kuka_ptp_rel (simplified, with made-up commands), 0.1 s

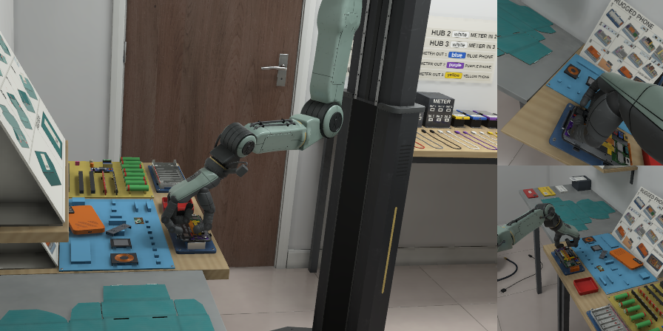R joints -16 -3 96 -17 -61 40, 553 108 35, 2 12 -99, 95 -31 -2, 12, tips 22 34 129, 23 78 131, 8 52 89, -13 48 80. Torso joints 777. Camera 1319 1510 705, -53 -80 -29, -85 53 9

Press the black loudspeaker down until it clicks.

GRIP(9.7)
SET_thumb({thumb_x 0.0, thumb_y 2.0, thumb_z 0.0})
SET_index({index_x 0.4, index_y -1.9, index_z 0.1})
